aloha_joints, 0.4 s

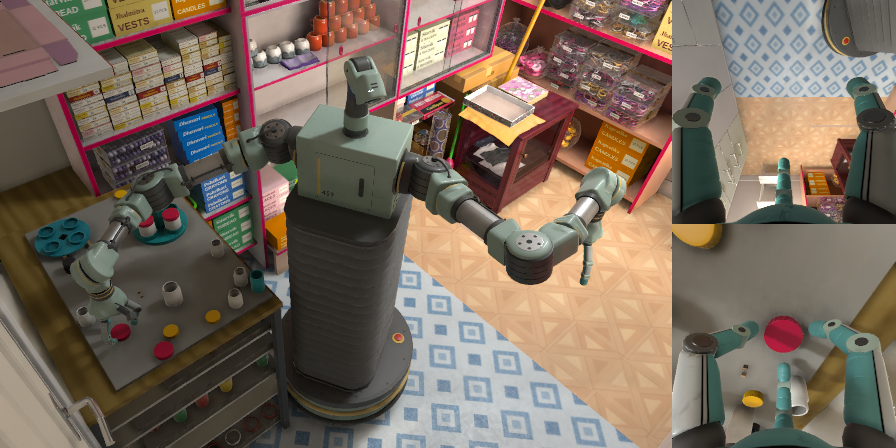R joints 69 52 -68 63 110 -107 84, 558 -470 45, 0 0 -100, 76 -65 0, 65, tips 0 -40 146, 35 20 147, -35 20 147. L joints 102 41 70 115 36 119 71, 50 607 244, 0 0 -100, 0 -100 0, 142, tips 0 82 147, 71 -41 147, -71 -41 147. Torso joints 355. Base. Camera 1146 337 1270, -67 -23 -70, -35 94 3
[1.778, 0.715, 1.230, 2.003, 0.634, 2.083, 1.246, 1.00, 0.000, 0.082, 0.147, 0.071, -0.041, 0.147, -0.071, -0.041, 0.147, 1.199, 0.902, -1.193, 1.099, 1.923, -1.859, 1.460, 0.46, 0.000, -0.040, 0.146, 0.035, 0.020, 0.147, -0.035, 0.020, 0.147, 0.355, 0.000, 0.000, 0.000]

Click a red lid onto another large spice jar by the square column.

[1.779, 0.715, 1.230, 2.003, 0.634, 2.083, 1.246, 1.00, 0.000, 0.082, 0.147, 0.071, -0.041, 0.147, -0.071, -0.041, 0.147, 1.167, 0.893, -1.186, 1.082, 1.892, -1.813, 1.428, 0.46, 0.000, -0.040, 0.146, 0.034, 0.020, 0.147, -0.035, 0.020, 0.147, 0.355, 0.000, 0.000, 0.000]
